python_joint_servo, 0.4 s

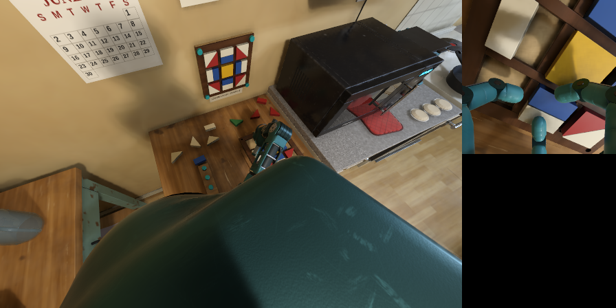R joints 76 23 88 32 -86 130, 246 -437 31, 0 0 -100, -93 37 0, 42, tips 0 -29 136, 25 15 137, -25 15 137. Torso joints 726. Base. Head -46 62. Camera 74 -46 742, 32 -33 -89, -72 -69 0
arm.servo_j([1.331, 0.404, 1.534, 0.553, -1.499, 2.277])
arm.gripper.move(0.042)
arm.move_thumb(0.000, -0.029, 0.136)
arm.move_index(0.025, 0.015, 0.137)
arm.move_middle(-0.025, 0.015, 0.137)
torso.move(0.726)
base.move(0.000, 0.000, 0.000)
head.move(-0.805, 1.089)

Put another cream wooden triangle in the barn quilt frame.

arm.servo_j([1.220, 0.390, 1.653, 0.556, -1.590, 2.323])
arm.gripper.move(0.040)
arm.move_thumb(0.000, -0.028, 0.137)
arm.move_index(0.024, 0.015, 0.137)
arm.move_middle(-0.024, 0.015, 0.137)
